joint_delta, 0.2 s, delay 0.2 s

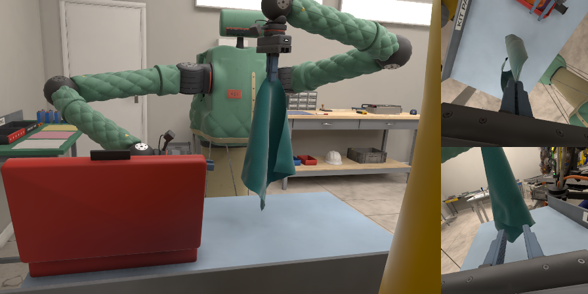R joints 74 72 -96 112 -2 42 70, 666 -254 220, 11 99 -10, 99 -11 0, 30. L joints 104 22 -80 104 106 -101 10, 662 -72 489, 0 0 -100, -96 -27 0, 2. Torso joints 757. Base. Camera 1623 -450 504, -95 23 -22, 22 97 4

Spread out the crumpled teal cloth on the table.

L517502484505514514646498 B500500500
